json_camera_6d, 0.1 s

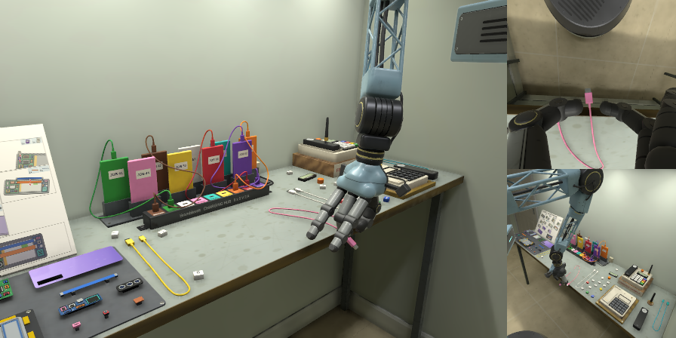R 239 150 882, -11 95 29, -74 12 -67, 26, tips 0 -26 158, 30 123 158, 0 24 160, -30 125 157. Base. Camera 1231, 0 -96 -29
{"arm": {"position": [0.239, 0.150, 0.882], "rotation": [0.668, 0.287, -0.687, -0.736, 0.116, -0.667], "gripper": 0.026, "thumb": [0.000, -0.026, 0.158], "index": [0.030, 0.123, 0.158], "middle": [0.000, 0.024, 0.160], "ring": [-0.030, 0.125, 0.157]}, "base": [0.000, 0.000, 0.000]}

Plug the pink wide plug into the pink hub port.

{"arm": {"position": [0.236, 0.138, 0.881], "rotation": [0.670, 0.194, -0.717, -0.741, 0.123, -0.660], "gripper": 0.027, "thumb": [0.000, -0.026, 0.157], "index": [0.030, 0.125, 0.157], "middle": [0.000, 0.024, 0.160], "ring": [-0.030, 0.124, 0.157]}, "base": [0.000, 0.000, 0.000]}
